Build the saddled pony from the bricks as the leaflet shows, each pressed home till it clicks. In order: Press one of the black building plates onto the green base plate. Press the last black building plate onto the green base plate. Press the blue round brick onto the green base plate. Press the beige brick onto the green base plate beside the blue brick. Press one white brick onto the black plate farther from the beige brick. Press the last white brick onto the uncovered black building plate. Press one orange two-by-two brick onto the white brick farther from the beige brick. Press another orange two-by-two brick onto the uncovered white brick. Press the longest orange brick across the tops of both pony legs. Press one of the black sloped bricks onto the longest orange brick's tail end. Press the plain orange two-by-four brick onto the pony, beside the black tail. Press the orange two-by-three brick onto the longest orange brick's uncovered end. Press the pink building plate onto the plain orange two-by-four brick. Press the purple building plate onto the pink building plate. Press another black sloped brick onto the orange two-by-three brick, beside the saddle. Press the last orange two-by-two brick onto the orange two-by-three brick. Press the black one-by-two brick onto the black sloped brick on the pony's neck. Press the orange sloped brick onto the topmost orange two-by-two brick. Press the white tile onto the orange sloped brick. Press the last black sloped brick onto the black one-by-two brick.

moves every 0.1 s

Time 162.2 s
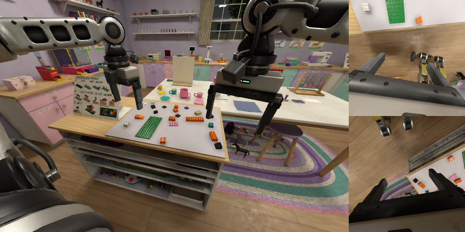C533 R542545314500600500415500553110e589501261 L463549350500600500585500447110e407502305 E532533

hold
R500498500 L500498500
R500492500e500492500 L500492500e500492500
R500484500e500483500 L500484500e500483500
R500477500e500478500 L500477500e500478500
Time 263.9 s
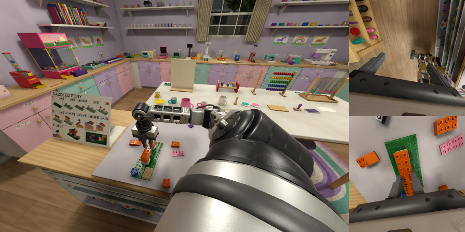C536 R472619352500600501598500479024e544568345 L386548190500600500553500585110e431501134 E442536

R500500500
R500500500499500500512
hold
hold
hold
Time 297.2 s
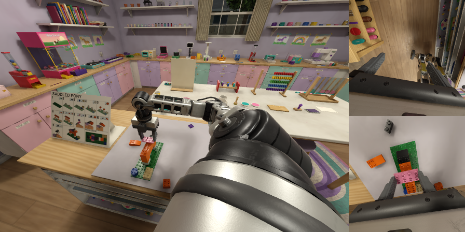C536 R473609356500600500598500479056e544562348 L387548190500600500553500585110e431501133 E442536

R500505500
R500510500
R500509500
R500505500
hold
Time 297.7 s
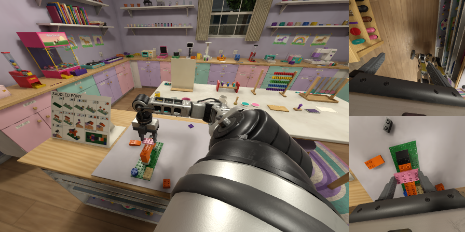C536 R473612356500600500598500479056e544563348 L386548190500600500553500585110e431501134 E442536

R501502500
R501501501
R500502502
R499501501
R498501500
R499506500
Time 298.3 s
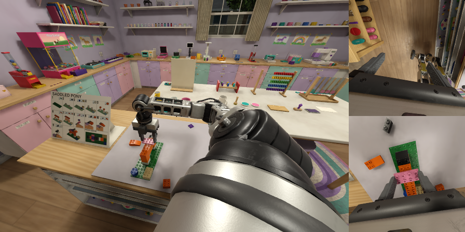C536 R473612356501600500598499479056e544563348 L386548190500600500553500585110e431501134 E442536

R500511499
R500511499
hold
hold
R500504499
R500500499500500500512
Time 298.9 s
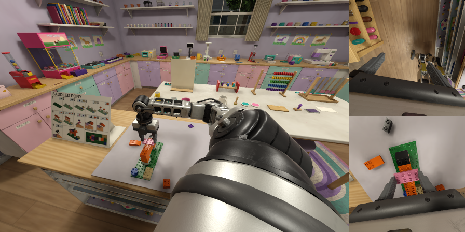C536 R473613356500600500598500479056e544563348 L386548190500600500553500585110e431501134 E442536

hold
R500499500
R500499500
hold
R500497500
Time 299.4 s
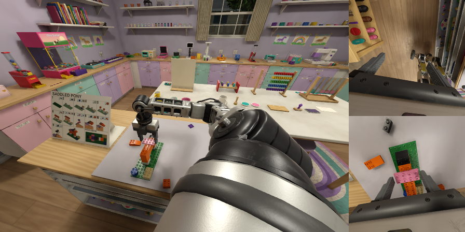C536 R473613356500600500598500479068e544563347 L386548190500600500553500585110e431501133 E442536

R500494500
R500490500
R502487502
R510489510500504500500
R520494519500508500500
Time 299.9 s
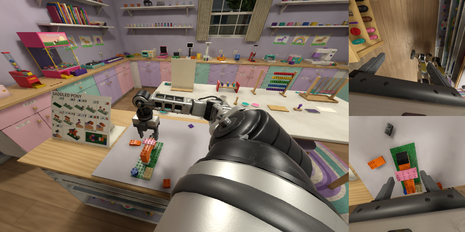C536 R475608358500600500597500477068e546561348 L387548190500600500553500585110e431501134 E442536

R533498530500513500500
R543502539500517500461
R548507544500518500500
R549513545500518500500
R549519545500519500500
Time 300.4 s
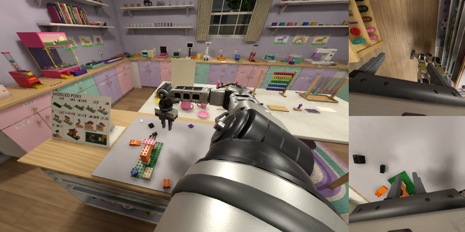C536 R498611379500600500586500448029e562547347 L386548190500600500553500585110e431501133 E442536

R549523545500519500500
R549525545500518500500
R548525545500518500500
R546524543501518500500
R543522540501517500500
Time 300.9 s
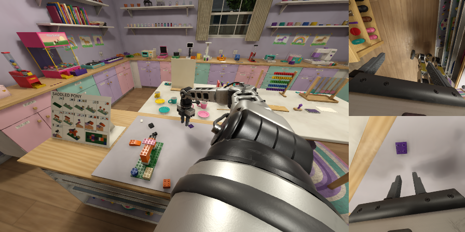C536 R523622401500600499565500424029e564547346 L386548190500600500553500585110e431501133 E442536

R532516529500512500500
R519511517500507499500
R508505508
R501502502500501500500
hold
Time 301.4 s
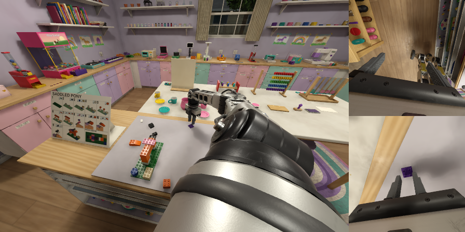C536 R535629413500600500551500414029e558554347 L386548190500600500553500585110e431501133 E442536

hold
R500507499
R501513499
R500515499
R499513499
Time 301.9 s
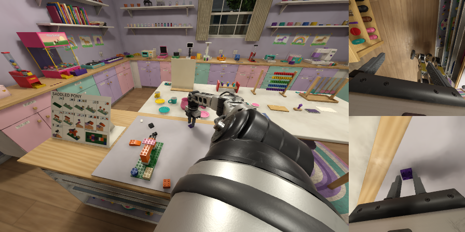C536 R535633412499600500551500414029e556556347 L387548190500600500553500585110e431501133 E442536

R500509500
R500505501501501499500
hold
R500501500500500500500
hold
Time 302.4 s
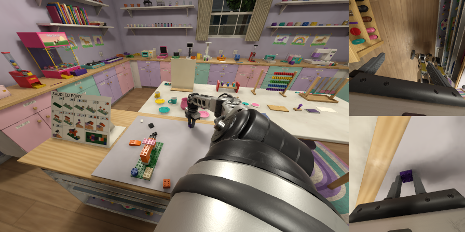C536 R535636412500600500550500413029e555558347 L386548190500600500553500585110e431501134 E442536

R500501500500500500471
hold
hold
hold
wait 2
R499497499
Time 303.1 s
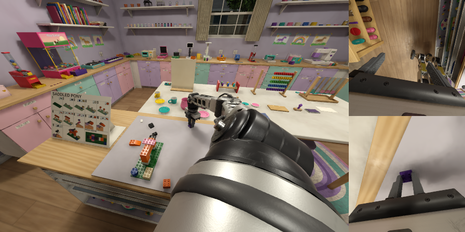C536 R535636412500600500550500413024e555558347 L386548190500600500553500585110e431501134 E442536

R498491497500499500500
R491481491500496500500
R480474482500492500500
R466470470499487500500
R456468460499484501500
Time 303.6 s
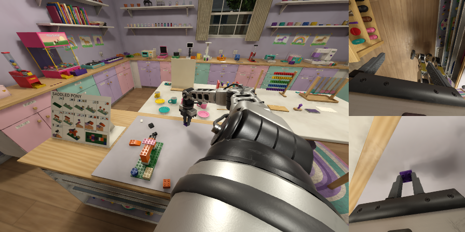C536 R524623402500600501563500422024e563548346 L386548190500600500553500585110e431501133 E442536

R452467455499482500500
R451467454499481500500
R450469455499481501500
R450472456499481501500
R450481456500481500500
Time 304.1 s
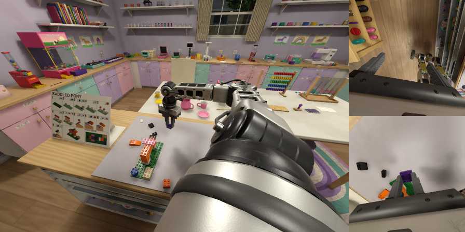C536 R496606377500600500586500450024e563545347 L386548190500600500553500585110e431501134 E442536

R450489456500481500500
R452498457500482500500
R457504460500483500500
R468506471500488500500
R480507482499493501500
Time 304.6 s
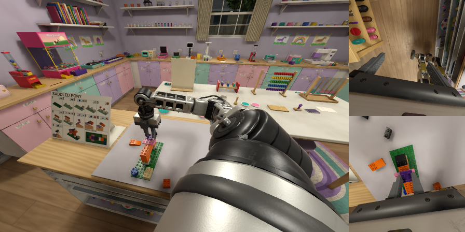C536 R474607357500600501597500477024e546561348 L387548190500600500553500585110e431501134 E442536

R490505491499496501500
hold
hold
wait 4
R501500500
hold
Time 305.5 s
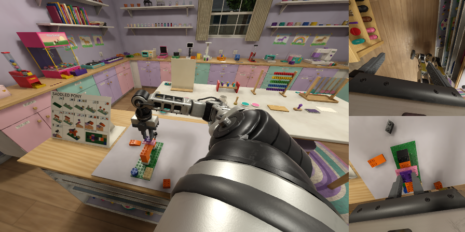C536 R473608356500600500598500479024e544562348 L386548190500600500553500585110e431501133 E442536

hold
hold
R500505500
R500510500
R499509500
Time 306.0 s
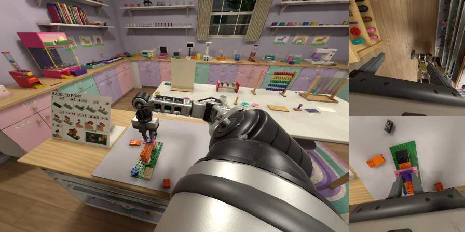C536 R473610356500600500598500479024e544563348 L386548190500600500553500585110e431501133 E442536

R499505500
R501502500
R502502500
R501502501
R500501501
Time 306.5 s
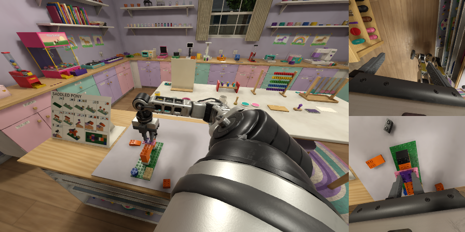C536 R473611356500600500598500479024e544563348 L386548190500600500553500585110e431501134 E442536

R499501501
R499502501
R499506500
R500511500
R500511500
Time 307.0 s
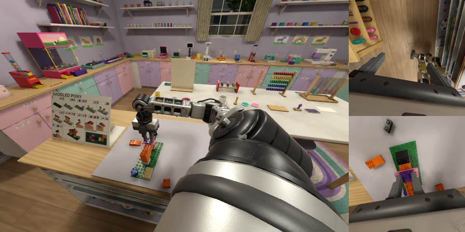C536 R473612356500600500598500479024e544564348 L386548190500600500553500585110e431501134 E442536

hold
hold
R500505500
R500501500500500500512
R500500500
hold
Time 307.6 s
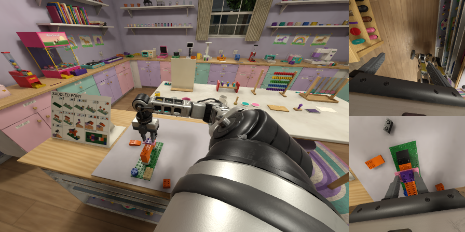C536 R473612356500600500598500479036e544563347 L387548190500600500553500585110e431501133 E442536

hold
R500499500
R500497500
R500494500
R500489500
R503487500500499500500
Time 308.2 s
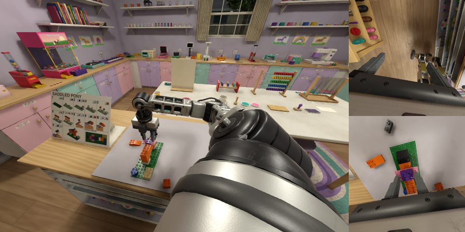C536 R473609356500600500598500479036e544563348 L386548190500600500553500585110e431501133 E442536

R514489499500494500500
R527493497500487500500
R542498494500481500500
R552500491500477500506
R553500487500475500500
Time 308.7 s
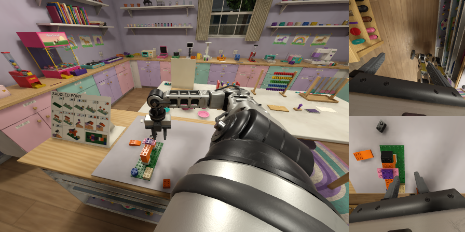C536 R491606353500600501600500506042e563546347 L386548190500600500553500585110e431501133 E442536

R551499485499475499500e533417486
R553500485499475499500e524423478
R557501483500473500500e519430470
R560505478500470500500
R559512475500469500500
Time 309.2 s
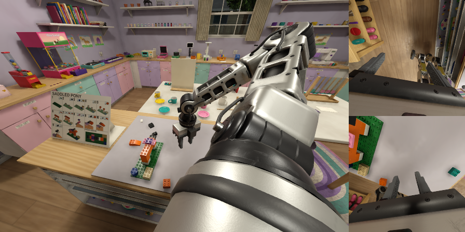C536 R521607343500600500583500556042e575505334 L386548190500600500553500585110e431501134 E442536

R558517473500469500500e506470476
R557522469500470500500e505483484
R555524466500470500500e505494490
R552524464499471499500e511503492
R548523464499472499500e518511490
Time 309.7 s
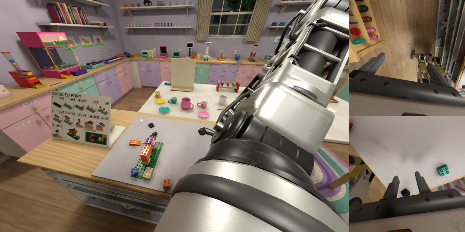C536 R552619325500600500539500592042e580497325 L387548190500600500553500585110e431501134 E442536

R544521466500475500500e521514487
R539518468500478500500e523514482
R533515471500481499500e525513475
R525511477500485499500e522511473
R516507484499491499500e515507479
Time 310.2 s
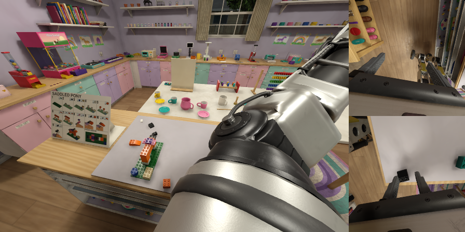C536 R571628309499600501499499600042e593504313 L386548190500600500553500585110e431501134 E442536

R507503492499496499500
hold
hold
hold
R500507500
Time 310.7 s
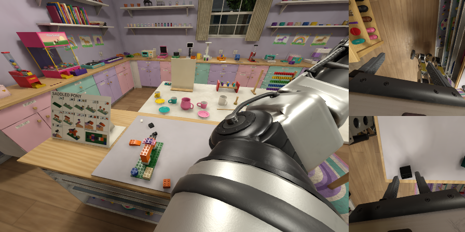C536 R573629307500600500496500600042e594505310 L386548190500600500553500585110e431501134 E442536

R499513499e509516496
R499515499e510519494
R500513499e507515497
R500508500e504509498
R499503500
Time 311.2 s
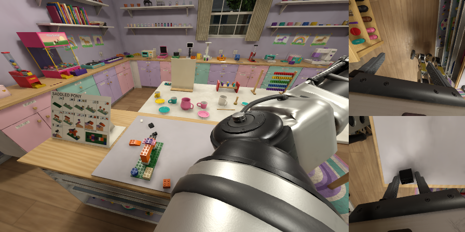C536 R573635307500600500496500600042e598513309 L386548190500600500553500585110e431501133 E442536

R500501500
hold
hold
R500500500500500500460
R500500500500500500460
R500500500500500500469
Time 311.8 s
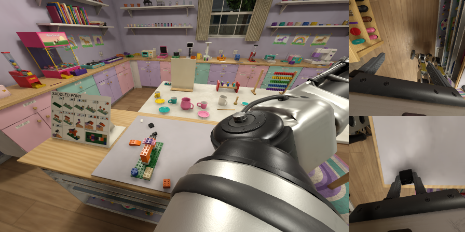C536 R573635307500600500496500600030e598513309 L386548190500600500553500585110e431501134 E442536

hold
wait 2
R500496500
R499490503500501500500e498491496
R495482515500506500500e493481501
R490475529500510500500
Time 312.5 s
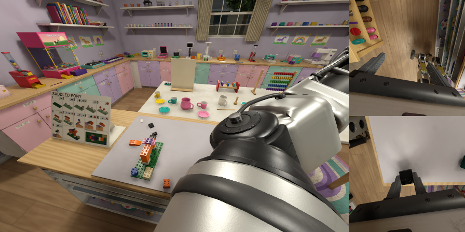C536 R572631310500600500500500600030e597508309 L386548190500600500553500585110e431501134 E442536

R484473541500514500500
R478474548500518500500
R475474549500520500500
R471473548501521500500e471477515
R468472547501522500500e486486503
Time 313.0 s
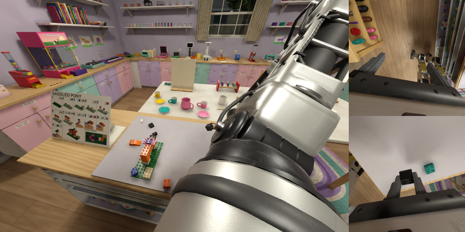C536 R558614337501600500537500593030e579493322 L387548190500600500553500585110e431501133 E442536

R464472543501523501500
R460474540501525501500
R456481535500526501500
R453489529500525500500
R451495523500525500500
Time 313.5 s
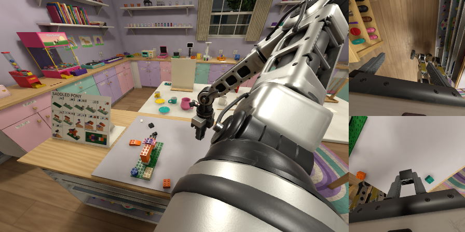C536 R534604356501600500576500565030e576495327 L386548190500600500553500585110e431501133 E442536

R449499517500525501500
R447500510501525501500
R447500504501525500500
R453500499501521500500
R460500496500517500500
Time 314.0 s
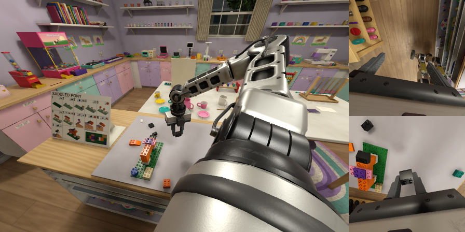C536 R507604359501600500596499527030e569513342 L387548190500600500553500585110e431501133 E442536

R463500495500515501500
R465500494500514501500e493580509
R468500492501514500500
R467500489501513500500
R467500488500512500500
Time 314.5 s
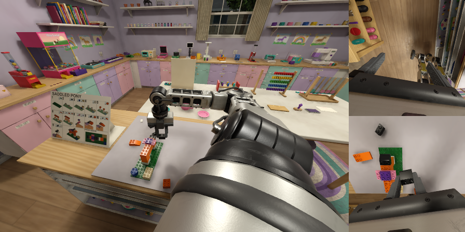C536 R488604355500600500600500500030e562551346 L386548190500600500553500585110e431501134 E442536

R463502485500513500500
R456505480500516500500e453533500
R462507482500513500500e461519501
R478507489500507500500
R492506495
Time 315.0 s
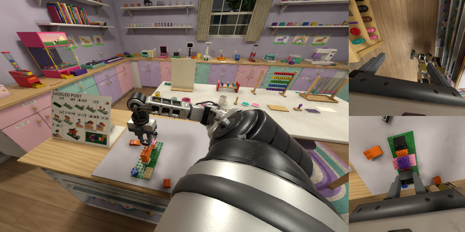C536 R471607347500600500598500480030e542566346 L387548190500600500553500585110e431501134 E442536

R498503499500501501500
R500501500
hold
hold
R501501500
R501508500
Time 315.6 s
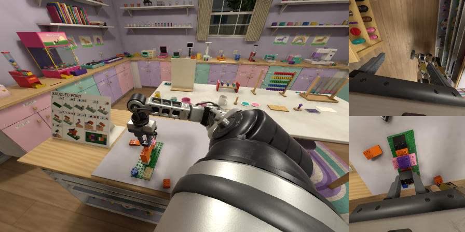C536 R471608347500600500598500479030e542567346 L386548190500600500553500585110e431501134 E442536

R501515499
R500513499
R500507500
hold
R502502501
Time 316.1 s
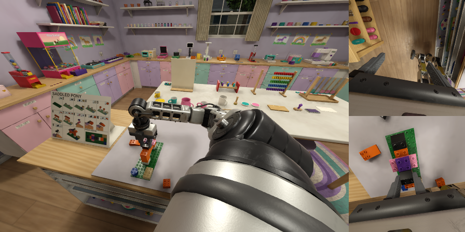C536 R471612347499600500598501479030e543568345 L386548190500600500553500585110e431501134 E442536

hold
R500502502
R499501501
hold
R499506500
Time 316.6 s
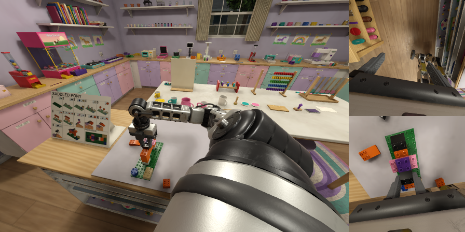C536 R471612347500600500598500479030e543568345 L386548190500600500553500585110e431501134 E442536

R500511500
R500511500
hold
hold
R500504500
R500501500500500500510
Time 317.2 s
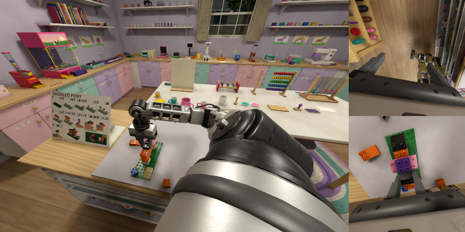C536 R471613347500600500598500479035e543568345 L387548190500600500553500585110e431501134 E442536

R500500500500500500508
R500498500
R500494500
R500490500
R500484500
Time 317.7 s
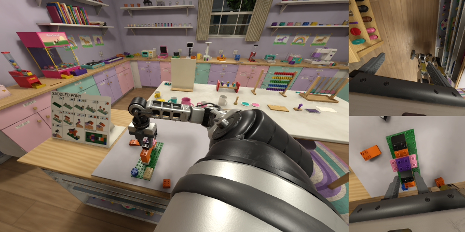C536 R471610347500600500598500479038e543567346 L386548190500600500553500585110e431501134 E442536

R500480500500500500491e498490505
R502483498e500489505
R505490493500499499500e504488505
R514497482500496499500e514486504
R523504471499493500500
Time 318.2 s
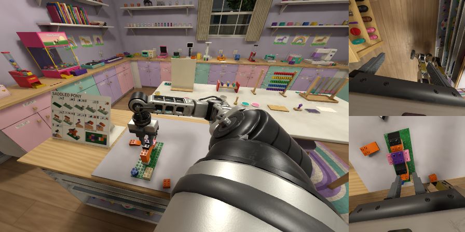C536 R474604343500600501598500482029e545561348 L387548190500600500553500585110e431501133 E442536

R531519460499491500500
R536532453500490500500
R537540453500490500500
R533542457499491500500
R524536468499494500500
